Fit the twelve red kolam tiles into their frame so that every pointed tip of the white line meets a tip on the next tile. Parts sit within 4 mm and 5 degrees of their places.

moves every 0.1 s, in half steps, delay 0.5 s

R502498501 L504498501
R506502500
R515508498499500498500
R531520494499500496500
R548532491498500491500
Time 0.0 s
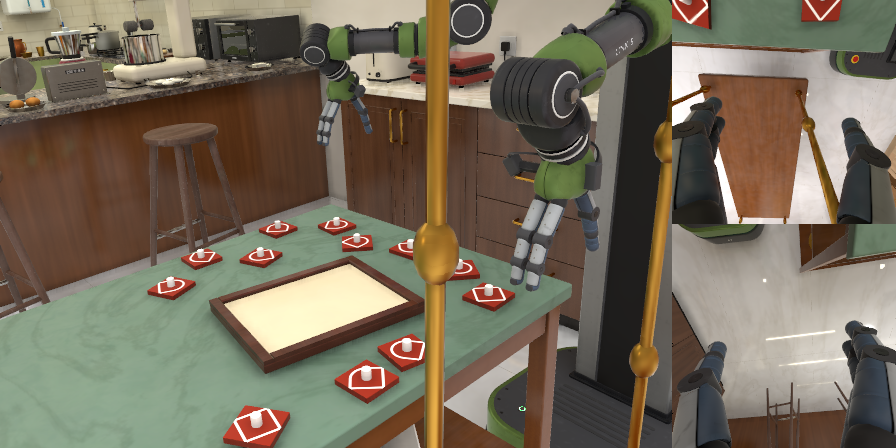C522 R501589627500600500421500438126t500425646i512574647m488574647e572524600 L567589427500600500579500561126t500575645i512426647m488426647e617502466

R572548488498500485500
R596562484495500480500
R611570482496498478500
R621574479494498477500
R625572478494498477500
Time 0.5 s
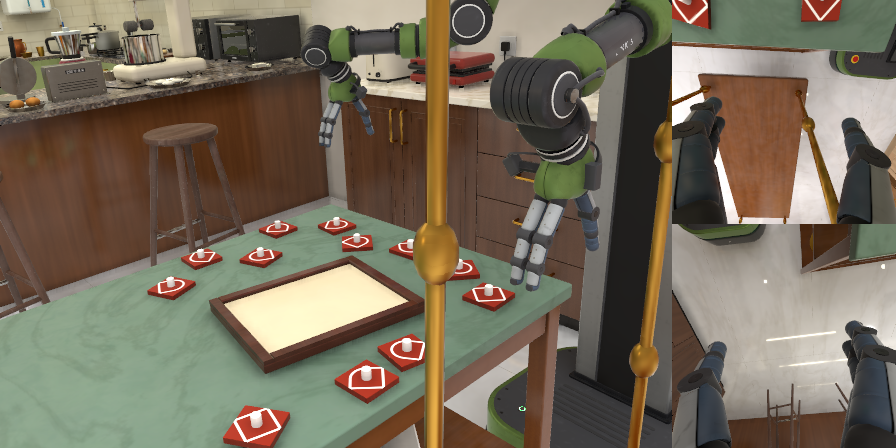C522 R502591626501600500421501438126t500425646i512574647m488574647e573524600 L567589428500600500579500561126t500575645i512426647m488426647e617502466

R628568477494498477500
R628562477496498478500
R630560475496498478500
R630556475494498477500
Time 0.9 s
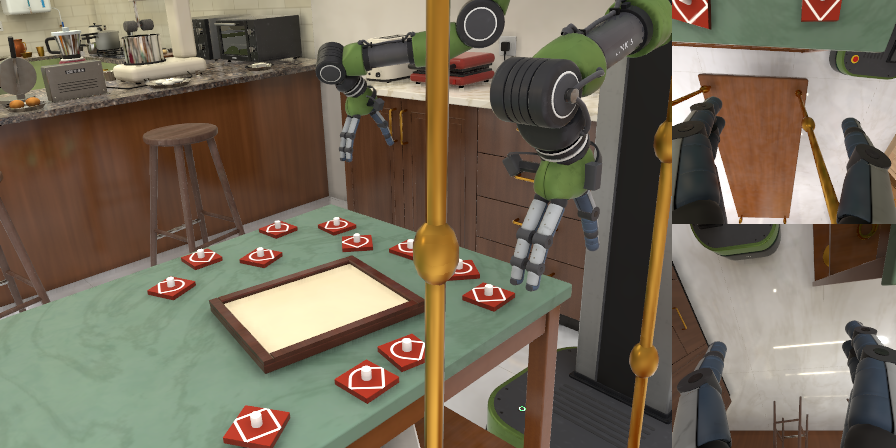C522 R516600624511599498422507438126t500425646i512574647m488574647e579526599 L567589427500600500579500561126t500575645i512426647m488426647e617502466

R633552474495498476500
R624544475494498477500
R608536479497498482500
R582524484498498487500
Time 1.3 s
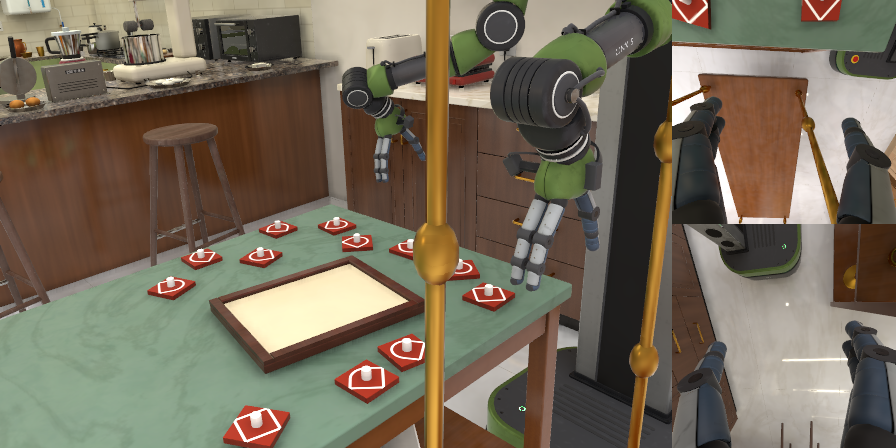C522 R538612620524597495424516437126t500425646i512574647m488574647e590529597 L567589427500600500579500561126t500575645i512426647m488426647e617502466

R555516489498498491500
R533508495
hold
hold
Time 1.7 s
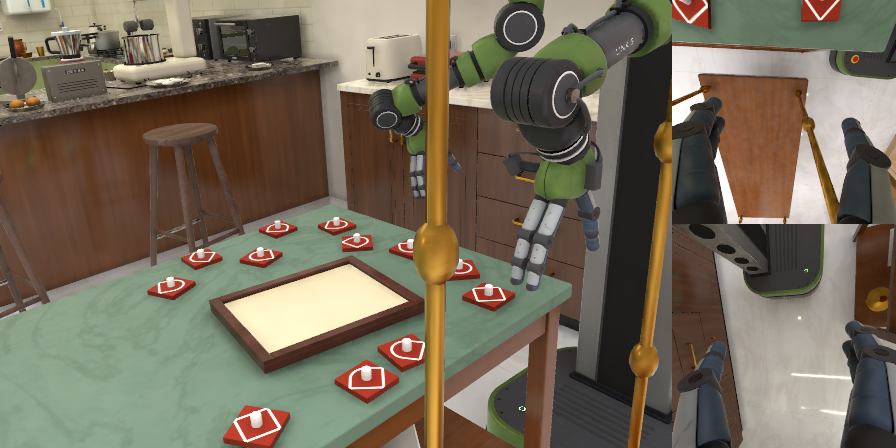C522 R560621616537592493428524435126t500425646i512574647m488574647e599529595 L567589427500600500579500561126t500575645i512426647m488426647e617502466

hold
hold
hold
hold
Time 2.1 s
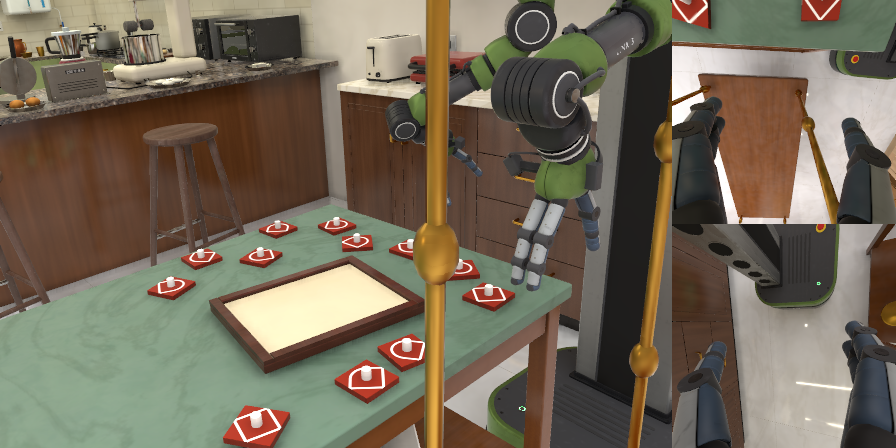C522 R571625614543590492430528434126t500425646i512574647m488574647e604529594 L567589427500600500579500561126t500575645i512426647m488426647e617502466

R504498501
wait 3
B500500499
B500500493
B501500482
B502501470
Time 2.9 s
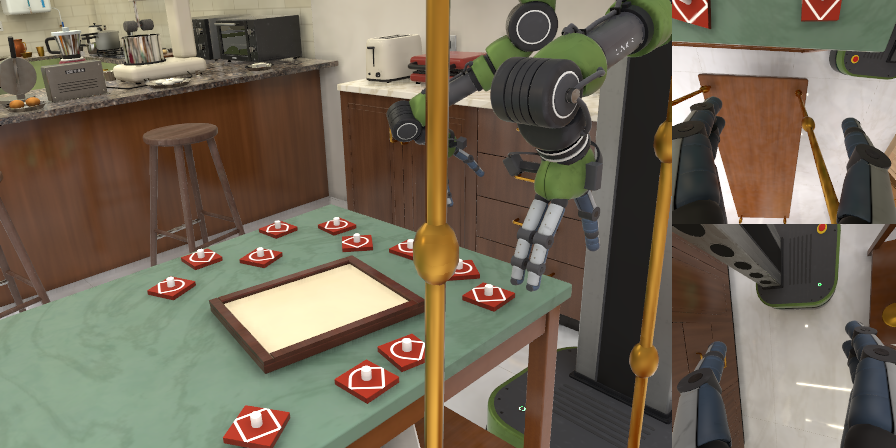C522 R572625614543590492430528434126t500425646i512574647m488574647e605529594 L567589427500600500579500561126t500575645i512426647m488426647e617502466

B503501458
B503501447
B503501438
B504502431
B504502425
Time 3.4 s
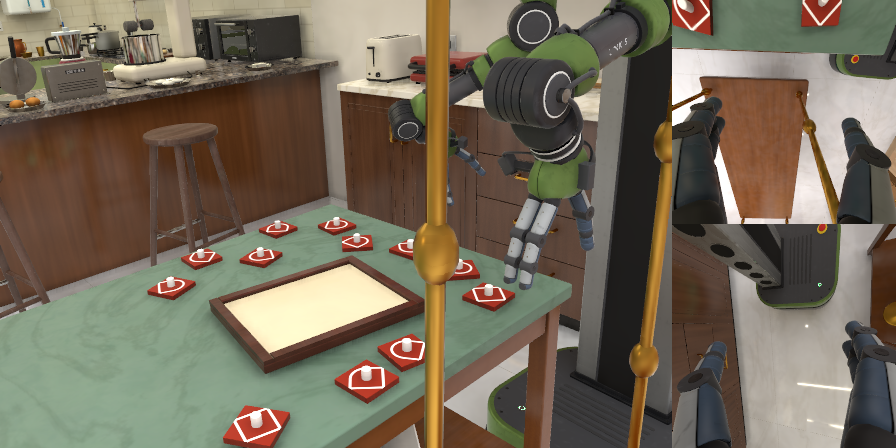C522 R573625615543590491429528436126t500425646i512574647m488574647e605529595 L564589429500600500580500560126t500575645i512426647m488426647e615502467

B504502421
B504502419
B505502419
B505502422
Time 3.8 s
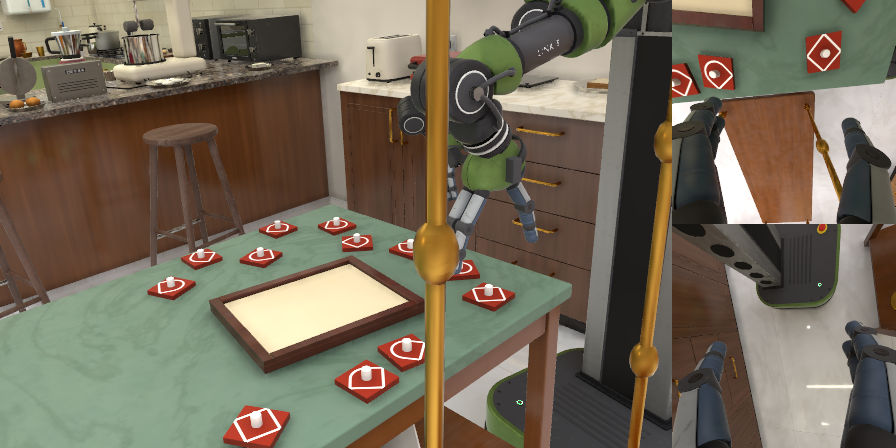C522 R581625625541590485420528447126t500425646i512574647m488574647e610529600 L545589442500600500588500547126t500575645i512426647m488426647e601502472

B504501426
B504501432
B504501439
B503502449
